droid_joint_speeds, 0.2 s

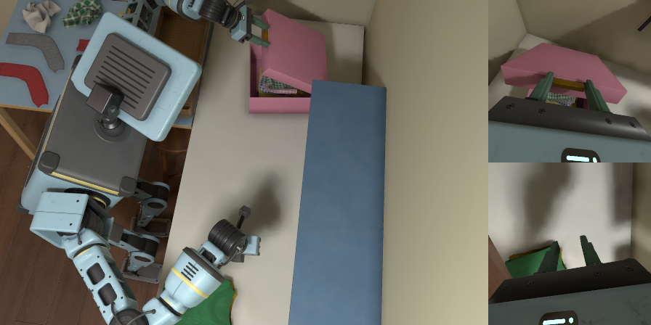R joints 130 54 -86 110 95 -85 -34, 518 -228 993, 21 17 -96, 98 0 21, 40. L joints 144 97 -92 128 67 -67 41, 486 475 1067, 79 10 -61, 12 -99 -1, 60. Torso joints 366. Base. Camera 578 -639 2399, -7 43 -90, 99 13 -1

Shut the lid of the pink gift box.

[0.01, 0.00, 0.01, -0.01, 0.01, -0.01, 0.00, 0.63, 0.17, 0.31, -0.34, 0.29, -0.16, 0.15, 0.05, 0.47, -0.007, 0.000, 0.000, 0.00]
